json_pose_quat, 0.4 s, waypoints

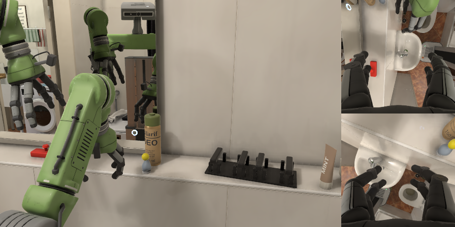R 609 -217 1266, 37 17 -91, 40 -92 -1, 65, tips 18 -44 147, 18 37 147, -18 37 147, -18 -37 147. L 610 -68 1416, 11 -22 -97, -99 -6 -10, 126, tips 18 74 147, 18 -74 147, -18 -74 147, -18 74 147. Camera -73 -554 1626, 94 20 -27, 21 -98 -1
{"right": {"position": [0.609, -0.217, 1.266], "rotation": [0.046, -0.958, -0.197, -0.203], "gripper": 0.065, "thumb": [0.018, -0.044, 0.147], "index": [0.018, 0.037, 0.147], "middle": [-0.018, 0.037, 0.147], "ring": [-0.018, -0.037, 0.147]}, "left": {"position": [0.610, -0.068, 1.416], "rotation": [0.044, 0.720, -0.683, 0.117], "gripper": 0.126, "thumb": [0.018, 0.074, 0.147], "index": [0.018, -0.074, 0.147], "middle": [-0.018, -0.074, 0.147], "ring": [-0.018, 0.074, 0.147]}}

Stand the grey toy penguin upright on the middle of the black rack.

{"right": {"position": [0.691, -0.304, 1.315], "rotation": [-0.023, -0.981, -0.041, -0.189], "gripper": 0.061, "thumb": [0.018, -0.038, 0.147], "index": [0.018, 0.038, 0.147], "middle": [-0.018, 0.038, 0.147], "ring": [-0.018, -0.039, 0.147]}}
